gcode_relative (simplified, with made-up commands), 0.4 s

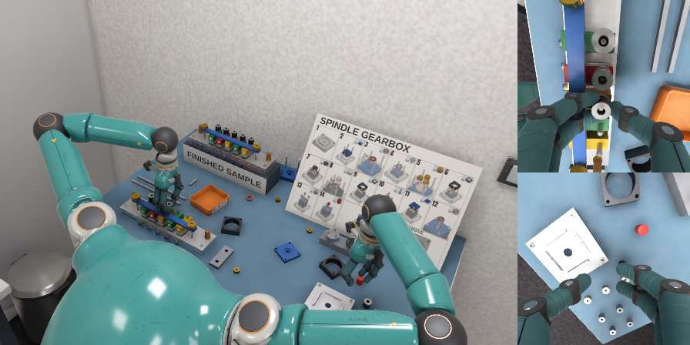R 410 -330 113, 0 0 -100, 87 -49 0, 28, tips 0 -23 145, 12 22 147, -12 22 147. L 371 253 81, 1 0 -100, 100 1 1, 8, tips 0 13 144, 12 -13 145, -12 -11 146. Base. Camera -378 -455 1014, 69 38 -62, 53 -85 7

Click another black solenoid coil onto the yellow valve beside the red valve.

T1 G91 G1 X0.0 Y0.0 Z0.0 A0.0 B0.0 C0.0 S28.4
T2 G91 G1 X0.2 Y0.0 Z4.1 A0.0 B0.0 C0.0 S13.3
T2 M100 (thumb) 0.0 27.3 13.2
T2 M100 (index) 0.0 -22.0 8.8
T2 M100 (middle) 0.0 -21.5 9.5
